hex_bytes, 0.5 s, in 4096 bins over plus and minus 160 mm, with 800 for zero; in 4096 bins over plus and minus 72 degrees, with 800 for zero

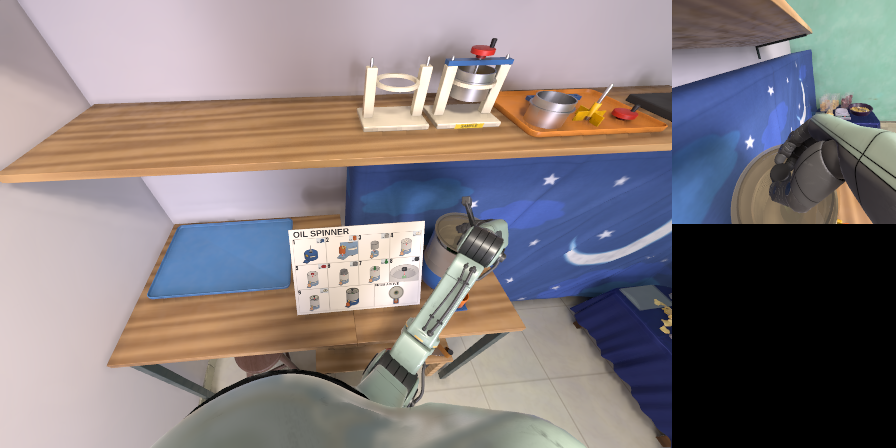R 401 562 505, -8 71 70, 100 2 10, 26, tips 19 32 149, 30 77 150, 9 78 149, -13 52 68. Base. Head -30 47. Camera 1628, 0 73 68, 100 0 0

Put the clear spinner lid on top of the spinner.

77380087B805808804E6E8138038028008008007F380180D800800800800800800800800
